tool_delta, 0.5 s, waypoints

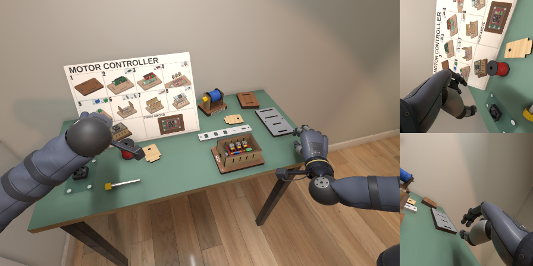R 335 486 448, 13 64 76, 11 -77 63, 13, tips 15 33 124, 23 61 125, 6 61 125, -10 40 66, -22 39 59. L -305 412 371, -60 79 11, -5 11 -99, 36, tips 15 -12 125, 15 -82 126, 6 -44 74, -10 -40 66, -21 -39 60. Base. Head -14 46. Camera 558, 0 71 70, 100 0 0

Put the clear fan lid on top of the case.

R500500500500500500499t500500500i500500500m500500500r500500500l500500500 L511531600470470485501t500500500m500501500r500500500l500500500
